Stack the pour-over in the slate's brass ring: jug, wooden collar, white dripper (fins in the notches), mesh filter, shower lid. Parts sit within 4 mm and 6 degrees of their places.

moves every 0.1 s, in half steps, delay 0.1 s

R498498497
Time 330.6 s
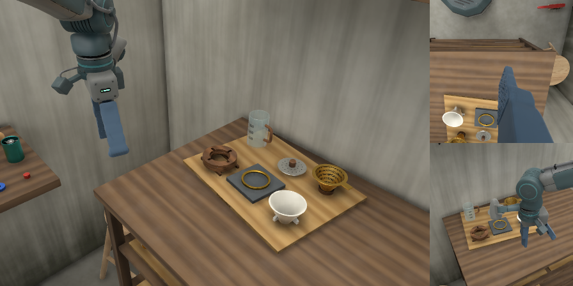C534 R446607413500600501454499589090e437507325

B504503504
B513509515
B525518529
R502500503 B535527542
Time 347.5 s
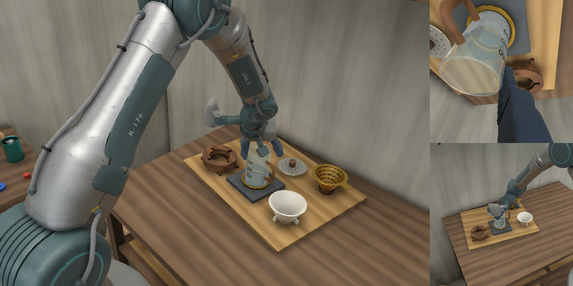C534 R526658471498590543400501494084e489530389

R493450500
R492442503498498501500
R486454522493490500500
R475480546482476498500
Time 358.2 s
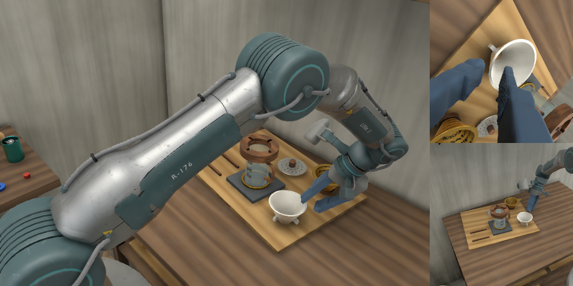C534 R561666428453586521421448534024e525555375

R483542504
R482534505
R486522504
R492508503
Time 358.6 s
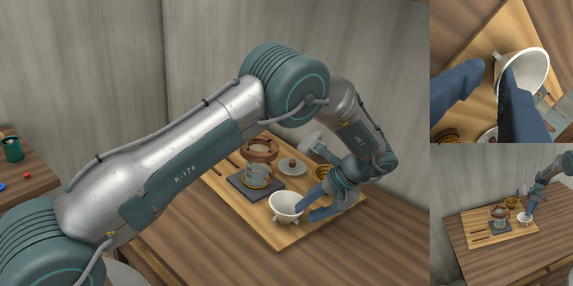C534 R558674429453586521421448533024e525558377

hold
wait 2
R497498499500500500476
hold
hold
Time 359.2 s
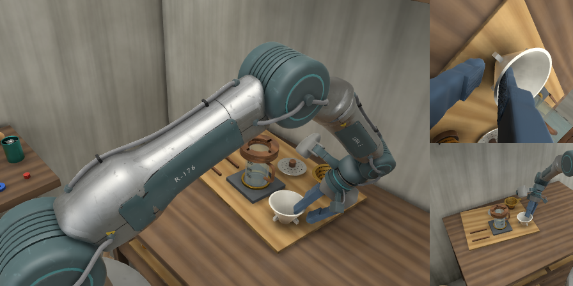C534 R558674429453586521421448533020e525558377

hold
hold
hold
R497482499
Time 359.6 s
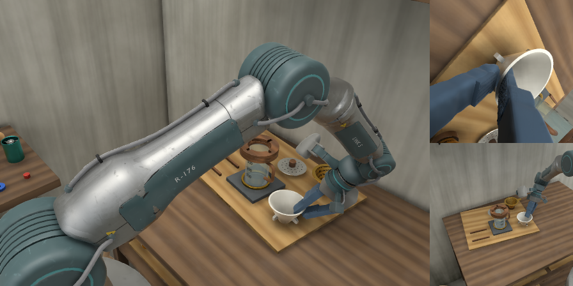C534 R558674429453586521421448534005e525558377

R494460502
R488430503
R477406508
R468396517
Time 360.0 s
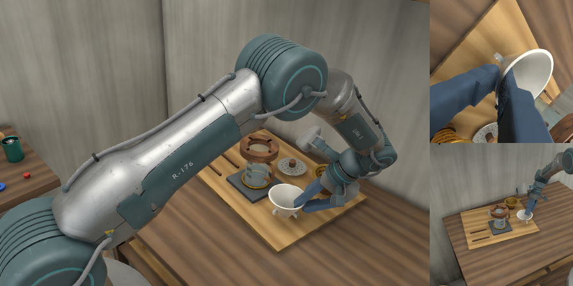C534 R557665430453586521421449534005e521549375

R459402525
R462424526
R470448520
R483472511
